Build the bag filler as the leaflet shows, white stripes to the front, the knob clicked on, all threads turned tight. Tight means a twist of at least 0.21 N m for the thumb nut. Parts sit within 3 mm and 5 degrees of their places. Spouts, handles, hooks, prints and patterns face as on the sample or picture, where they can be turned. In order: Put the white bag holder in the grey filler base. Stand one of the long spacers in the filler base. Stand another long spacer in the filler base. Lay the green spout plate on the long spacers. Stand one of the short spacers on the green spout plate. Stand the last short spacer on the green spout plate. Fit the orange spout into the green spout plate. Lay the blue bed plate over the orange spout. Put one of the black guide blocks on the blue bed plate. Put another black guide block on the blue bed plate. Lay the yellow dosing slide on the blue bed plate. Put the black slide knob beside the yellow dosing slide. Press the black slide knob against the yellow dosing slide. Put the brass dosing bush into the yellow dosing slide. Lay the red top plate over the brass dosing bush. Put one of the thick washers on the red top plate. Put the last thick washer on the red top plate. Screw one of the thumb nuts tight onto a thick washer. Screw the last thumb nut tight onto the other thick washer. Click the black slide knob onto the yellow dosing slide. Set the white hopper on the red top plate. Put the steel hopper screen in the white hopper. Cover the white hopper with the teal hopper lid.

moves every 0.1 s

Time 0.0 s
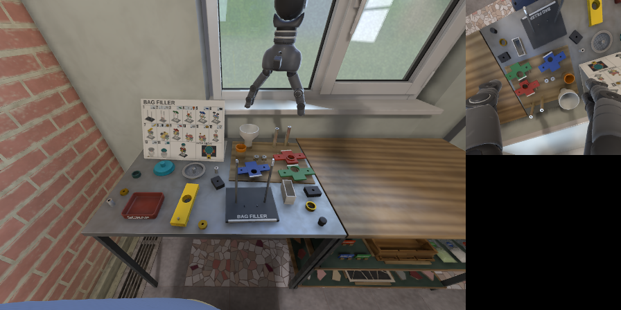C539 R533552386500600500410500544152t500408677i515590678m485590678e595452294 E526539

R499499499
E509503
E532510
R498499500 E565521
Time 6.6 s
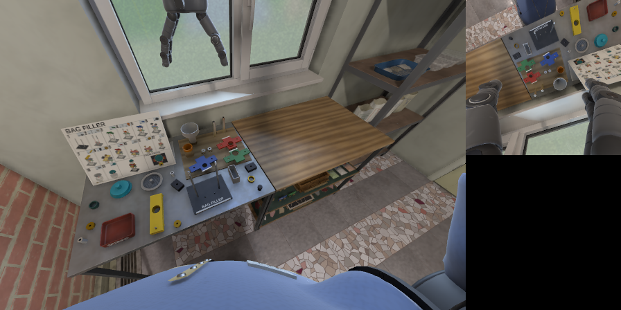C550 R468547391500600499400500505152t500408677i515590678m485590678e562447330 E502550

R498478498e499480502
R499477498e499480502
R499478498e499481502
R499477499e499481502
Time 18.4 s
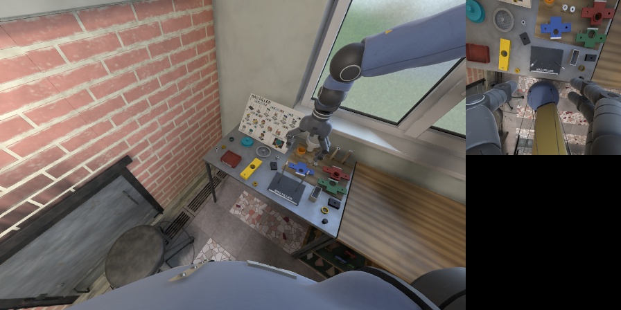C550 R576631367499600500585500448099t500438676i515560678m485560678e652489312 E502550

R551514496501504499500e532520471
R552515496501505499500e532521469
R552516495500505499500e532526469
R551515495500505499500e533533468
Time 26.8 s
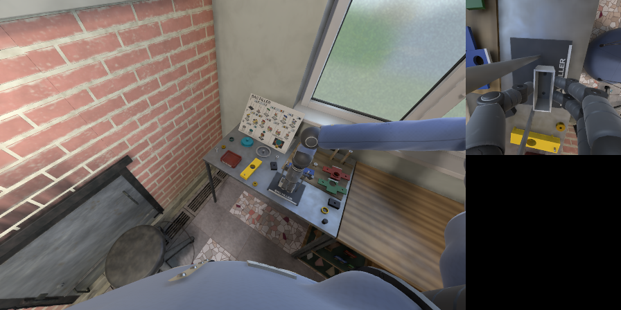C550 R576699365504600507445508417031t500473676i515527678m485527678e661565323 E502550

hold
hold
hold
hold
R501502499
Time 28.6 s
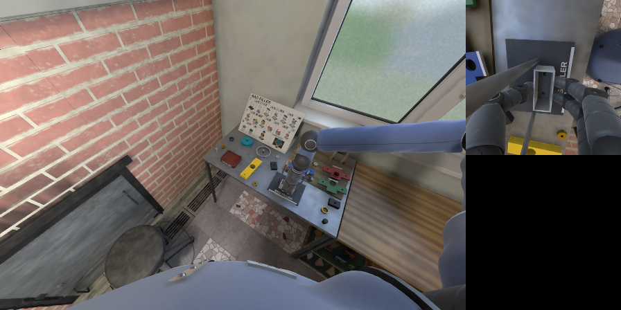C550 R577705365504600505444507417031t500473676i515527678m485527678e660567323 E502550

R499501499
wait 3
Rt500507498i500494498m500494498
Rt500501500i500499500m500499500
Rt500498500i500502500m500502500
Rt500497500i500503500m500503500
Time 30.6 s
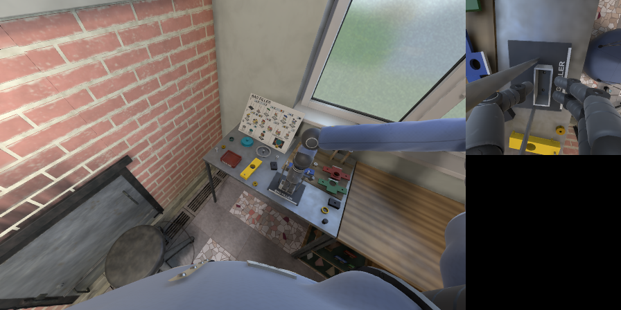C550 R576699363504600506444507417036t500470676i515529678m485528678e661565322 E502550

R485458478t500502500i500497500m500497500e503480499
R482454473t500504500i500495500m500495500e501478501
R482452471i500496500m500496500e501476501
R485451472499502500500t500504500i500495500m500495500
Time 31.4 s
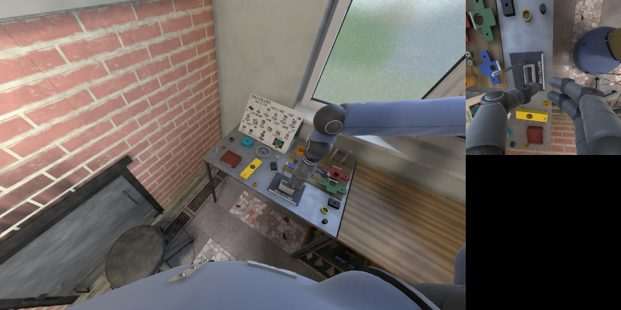C550 R571662347504600506436507424016t500480675i515519677m485519677e668546315 E502550

R543467511499519501500t500498502i500501501m500501501
R547473517499520501500t500497501i500502501m500502501
R548479520500520501500m500503501
R548480523500520501500t500498501
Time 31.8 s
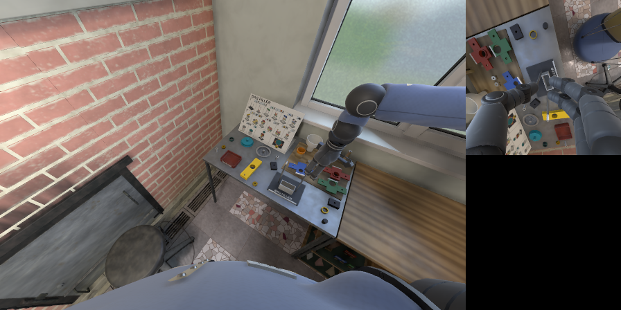C550 R589649352503600504417505444018t500479676i515520678m485519678e678541297 E502550

R547481525500520501500e514498469
R547481527500520500500e510495476
R545481528500520500500e507495482
R544480531500520500500e504495489
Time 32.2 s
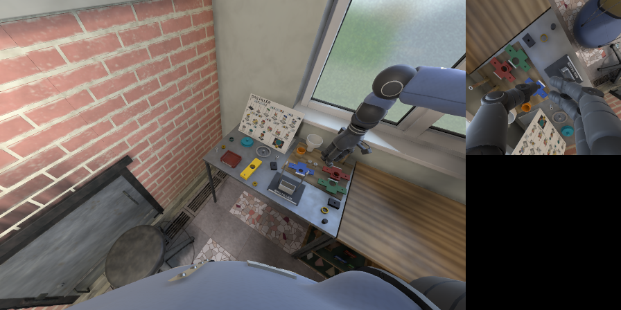C550 R612641365502600503403502474020t500478677i515521678m485521678e683538286 E502550

R542480532500520500500e502490494
R540481534501520500500e498483500
R538482535500520500500e495475505
R537481537500520500500e490467512
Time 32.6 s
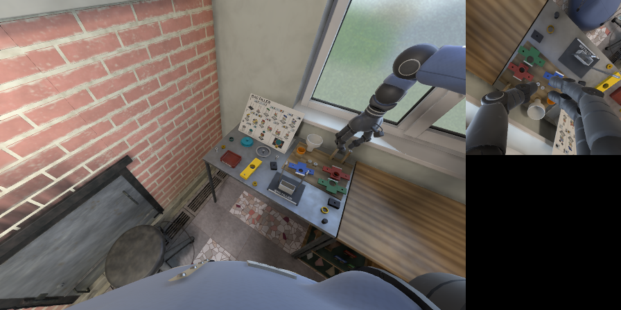C550 R628634377501600502400501500020t500478677i515521678m485521678e682531286 E502550

R535480540501519499500e487471518
R534480541501519499500e487480520
R533482542500520500500
R533484543500520500500
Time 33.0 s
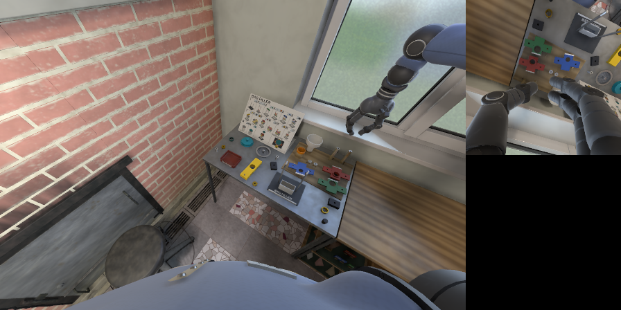C550 R646626397500600501405500532020t500478677i515521678m485521678e676521294 E502550

R532491544500519499500
R531500543500519499500
R527516539501518499500e480507536
R523532532501515499500
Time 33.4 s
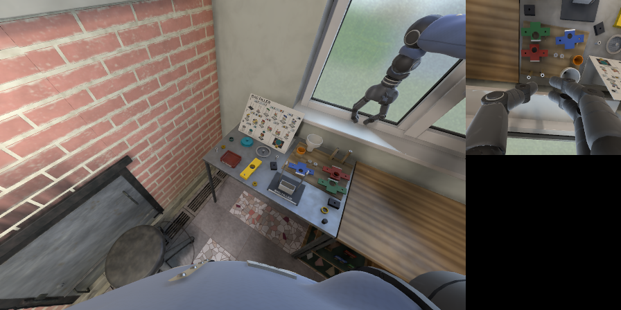C550 R660627415499600500418500557020t500478677i515521678m485521678e668521308 E502550

R515544521501510499500
R508553511501505499500
R503557504501502499500e495529514
R499558500e495529513
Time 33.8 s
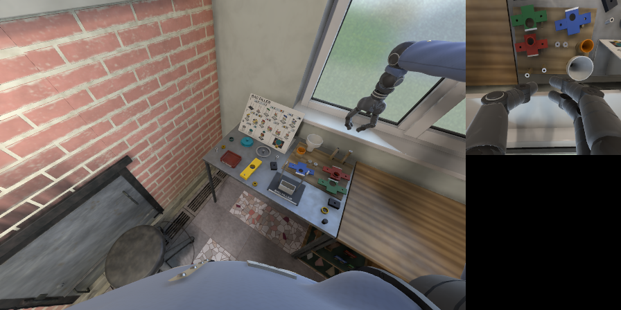C550 R665648421500600499425500566020t500478677i515521678m485521678e665531316 E502550

R497558498e495530512
R496558498e496534510
R497551499e497535509
R497544498e495532509
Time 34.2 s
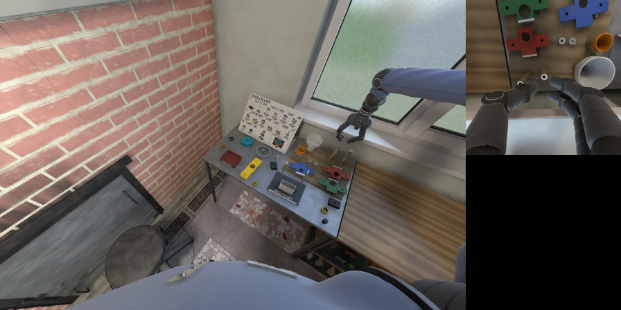C550 R665671421500600500424500565020t500478677i515521678m485521678e663542320 E502550

R498532498e495521509
R498521498e496516507
R498508498
hold
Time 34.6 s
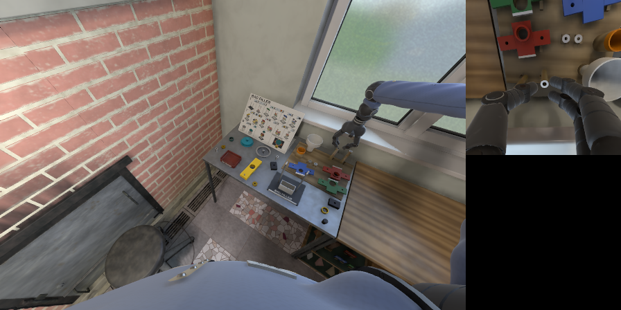C550 R665682421500600500424500565020t500478677i515521678m485521678e662548321 E502550

R498498499
hold
hold
hold
R500503498
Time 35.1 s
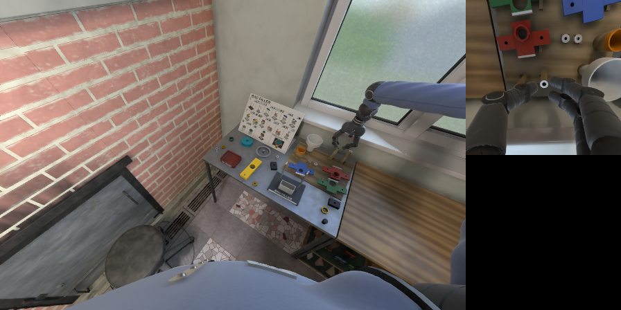C550 R665682421500600500424500565020t500478677i515521678m485521678e662548321 E502550

R501508498t500501500
R501511498t500504498i500497499m500497499
R500511498t500501500i500500501m500499500
R500510499t500504499i500497499m500497499
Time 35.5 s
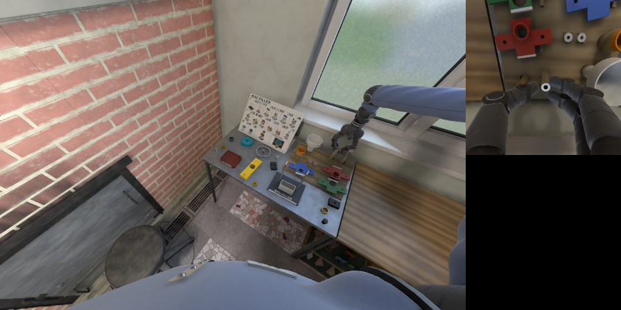C550 R666686421500600500424500565017t500480676i515519678m485519678e662551322 E502550

R499508499t500507498i500495499m500495499
R498504499t500499500i500499500m500500501
Ri500501501
Rm500503501
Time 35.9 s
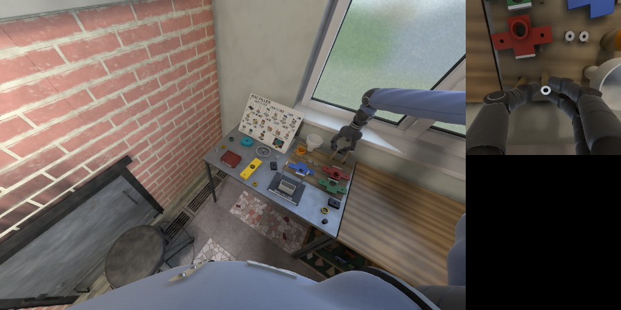C550 R665689421500600500424500565012t500483675i515517677m485517678e661553322 E502550

Rt500502501i500497500m500496500
Ri500495500m500494500
Rt500504501i500495500
Rt500505500i500495500m500494500
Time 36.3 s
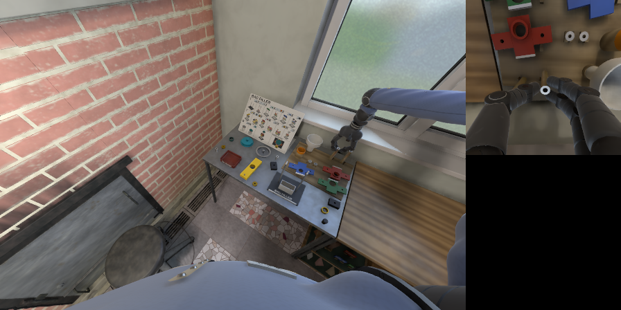C550 R666689421500600500424500565010t500483677i515515678m485515678e661553322 E502550

Rt500505500i500495500m500494500
Rt500502499i500498499m500498499
Rt500506497i500496497m500496497
Rt500510495i500493496m500493496
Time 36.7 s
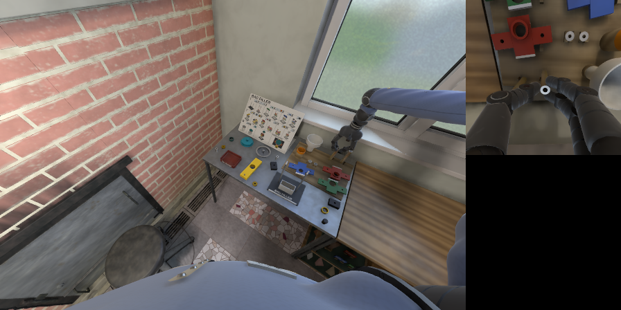C550 R666689421500600500424500565006t500484677i515513678m485512678e661553322 E502550

Rt500511495i500492497m500492497
hold
hold
Ri500492497m500493497
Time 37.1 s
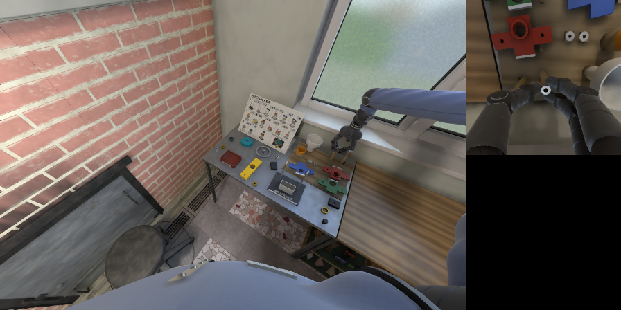C550 R666689421500600500424500565004t500486676i515513678m485511678e661553322 E502550

hold
R499497498
hold
R499497499
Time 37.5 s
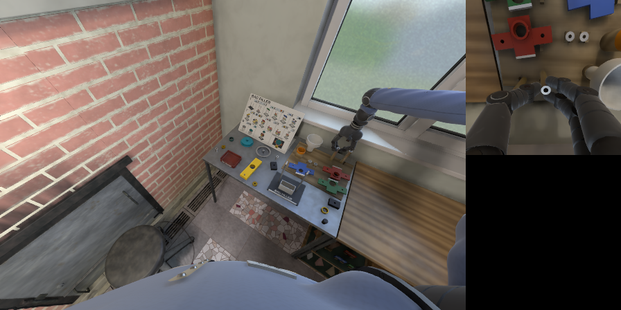C550 R666689421500600500424500565004t500486676i515513678m485511678e662553322 E502550

hold
hold
R499491499
R499484498
R497477498500501500500
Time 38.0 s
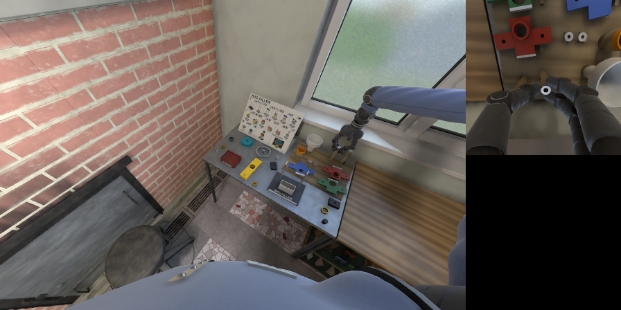C550 R666686421500600500424500565004t500486676i515513678m485511678e662551321 E502550

R493475496
R482471490500501500500
R471470484500502500500e508486489
R462470480500502501500e510485486
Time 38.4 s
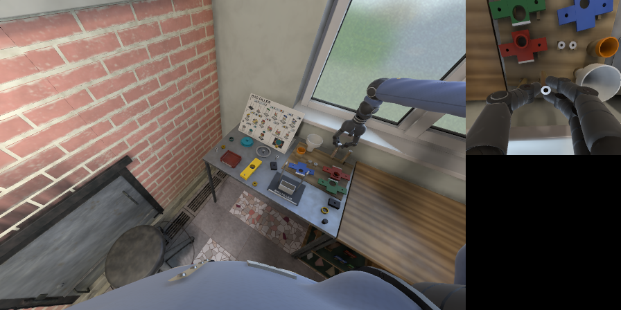C550 R659675417500600501426500567004t500486676i515513678m485511678e666545316 E502550

R457470477500503501500e509486486
R454471475
R453473476500502501500
R452473476500503501500
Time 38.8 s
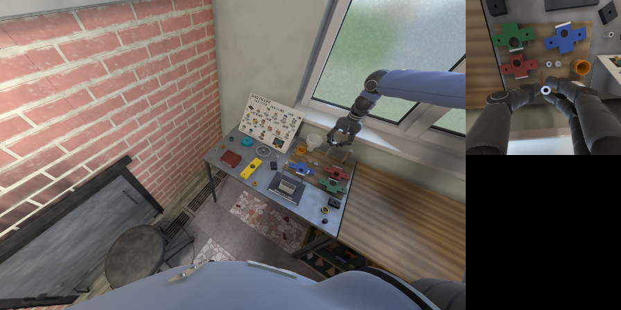C550 R643664409500600502427499569004t500486676i515513678m485511678e671539309 E502550

R453474475e502492496
R452473475499502501500e502491496
R452474476499502501500e500491499
R452475475499503501500e500493499
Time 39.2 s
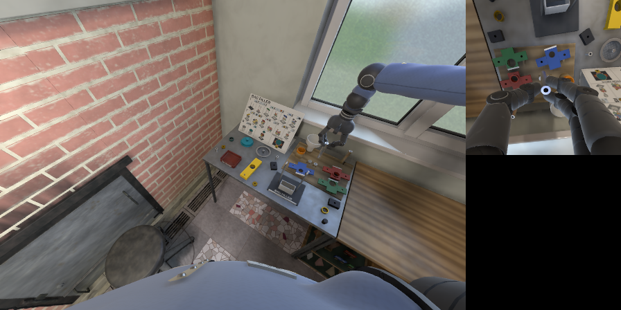C550 R621653398500600502430498572004t500486676i515513678m485511678e672536306 E502550

R451473476500503501500e496485503
R453474475500502501500e494478504
R453473475499502501500e493480506
R452474475499502502500e492484507
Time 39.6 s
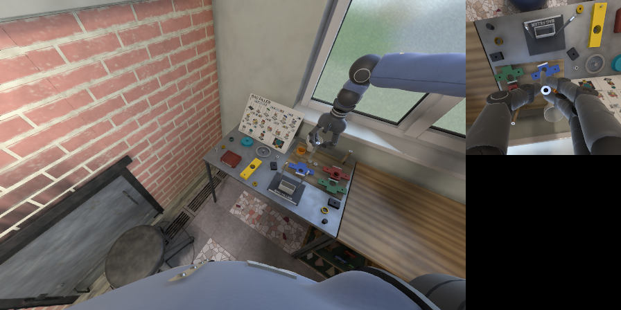C550 R602642389499600503433497574004t500486676i515513678m485511678e670528308 E502550

R452475476499502501500e489475509
R452475475500502501500e487474510
R452475475500503501500e487480511
R456479477
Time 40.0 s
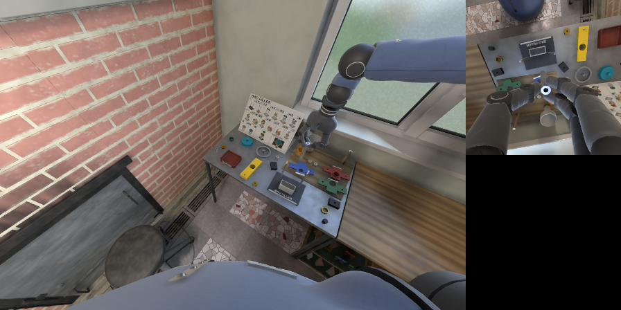C550 R582633379499600504436496576004t500486676i515513678m485511678e665518312 E502550

R462484480499502501500
R473493486499502501500
R483499491
R491500496
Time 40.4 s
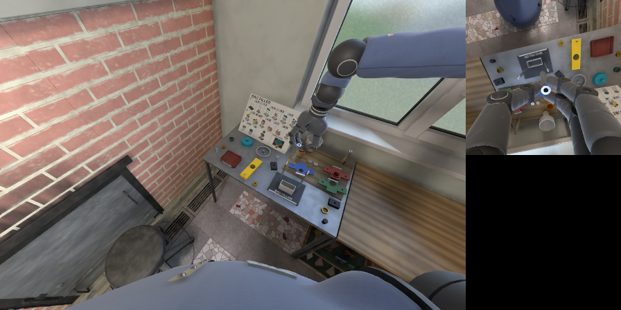C550 R572629373498600504438496578004t500486676i515513678m485511678e661515317 E502550

R496499498
R499499499500500501500t500509497i500491496
hold
hold
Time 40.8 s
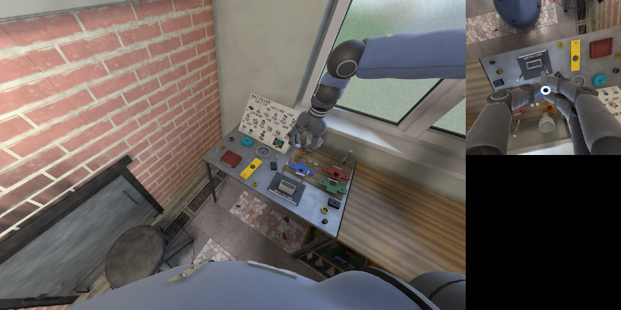C550 R570630373497600504438495578004t500486676i515513678m485511678e661516316 E502550

R498498499
hold
hold
hold
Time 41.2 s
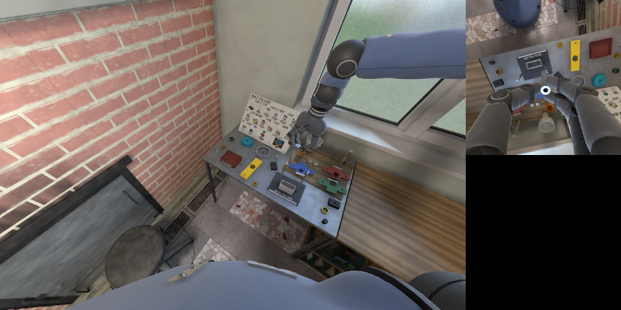C550 R570629373497600504438495578004t500486676i515512677m485511678e661516316 E502550

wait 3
R498499499
hold
R499499499
hold
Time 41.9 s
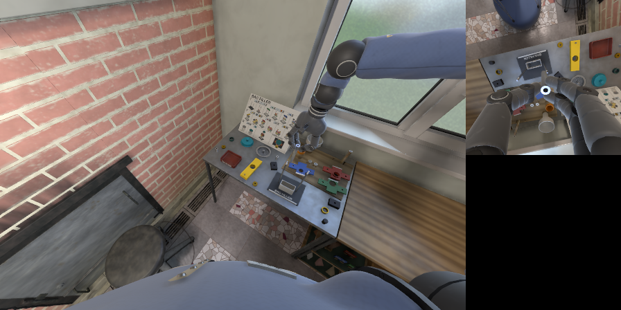C550 R570630373497600504438495578004t500486676i515512677m485511678e661516317 E502550

hold
R495499503500500499500
R492501507499500498500
R491504508e490498512
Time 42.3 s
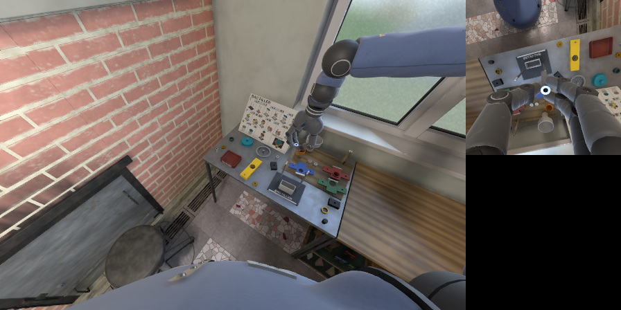C550 R568630375499600503438497578004t500486676i515512677m485511678e659515320 E502550

R493506505499500499500
R497505501
R499504499
R499504498
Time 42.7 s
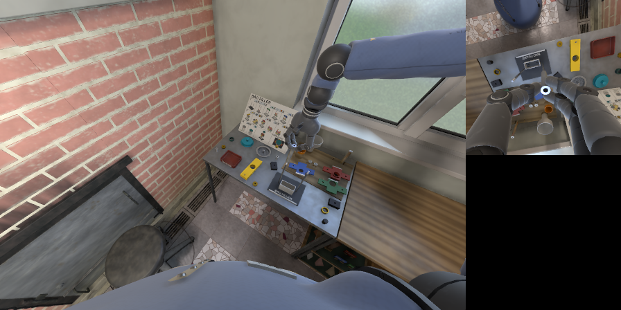C550 R568633376499600502438498578004t500486676i515512677m485511678e657515322 E502550

R499503499
R498501499
hold
hold
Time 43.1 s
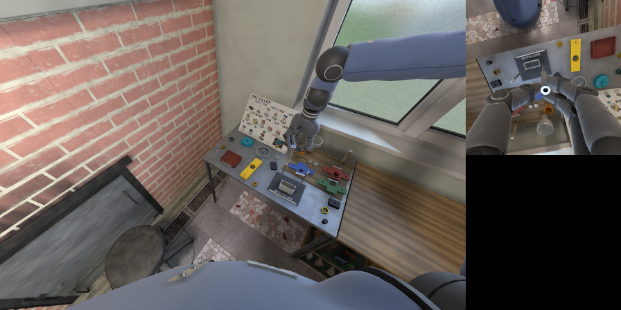C550 R567634376499600502438498578004t500486676i515512677m485511678e657516323 E502550

hold
R498503498
R497508497501500499500
R497510497
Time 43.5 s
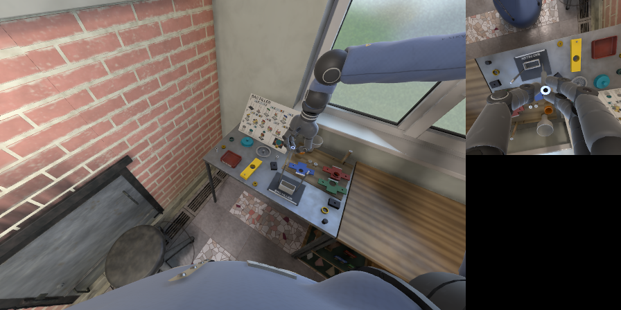C550 R567636376499600503438498578004t500486676i515512677m485511678e656517323 E502550

R497509497501500499500
R497507498501500499500
R498504498
R499501499
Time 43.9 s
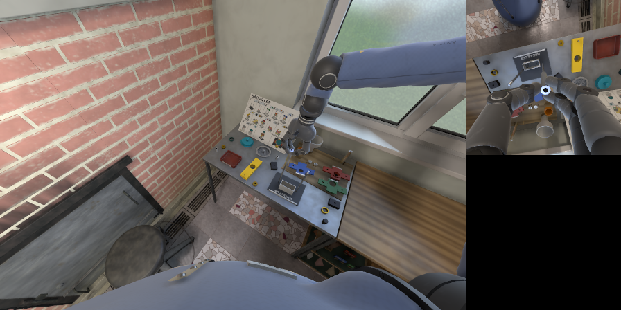C550 R567640375501600503437498578004t500486676i515512677m485511678e655519325 E502550

R499500499
R499499499
hold
R499499499
R500503500499500501500
